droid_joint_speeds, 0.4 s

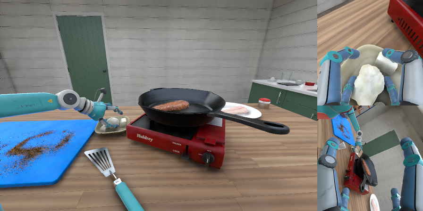R joints 13 45 -6 140 111 -53 37, 285 -113 1294, 3 100 -7, 95 -1 31, 126, tips 0 -73 123, 72 0 123, 0 72 123, -72 0 123. L joints -14 57 6 91 -105 28 -66, 438 594 1006, 82 -4 -57, 37 -73 58, 69, tips 0 37 123, 33 0 122, 0 -45 123, -47 0 123. Torso joints 634. Camera 145 61 1270, 71 62 -34, 66 -75 0

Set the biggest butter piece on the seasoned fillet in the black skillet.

[0.00, 0.00, 0.00, 0.00, 0.00, 0.00, 0.00, 0.00, 0.000, 0.000, 0.000, 0.000, 0.000, 0.000, 0.000, 0.000, 0.000, 0.000, 0.000, 0.000, 0.00, 0.00, 0.00, 0.00, 0.00, -0.01, -0.01, 0.47, 0.000, -0.009, 0.002, -0.015, 0.000, 0.002, 0.000, 0.000, 0.000, -0.002, 0.000, 0.000, 0.000]
